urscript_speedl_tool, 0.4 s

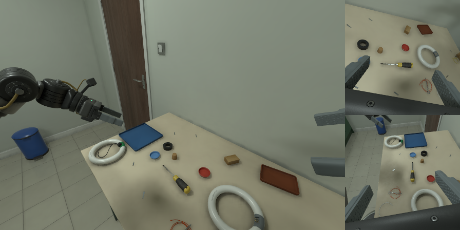R 221 125 161, -59 54 59, 65 -10 75, 110. L -206 265 464, 81 55 21, 38 -23 -89, 110. Base. Camera 606, 0 47 88, 100 0 0

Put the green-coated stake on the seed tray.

speedl(in_tool([0.000, 0.000, 0.000, 0.00, 0.00, 0.00]), a=5) # right
rq_move(0) # right
speedl(in_tool([0.000, 0.000, 0.000, 0.00, 0.00, 0.00]), a=5) # left
rq_move(0) # left
set_base([0.000, 0.000, -0.606])
